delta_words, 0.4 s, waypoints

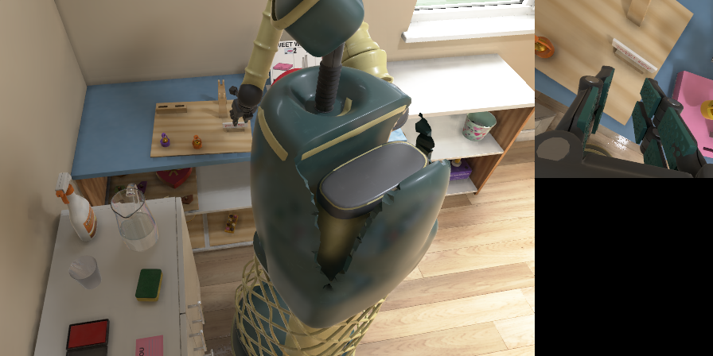R -81 1059 1225, -20 86 47, 91 -1 42, 34. Base. Camera 1230, 2 76 65, 100 -3 0

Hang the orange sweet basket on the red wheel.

R left 143 down 40 near 53 ccw 1 tipleft 1 B500500500
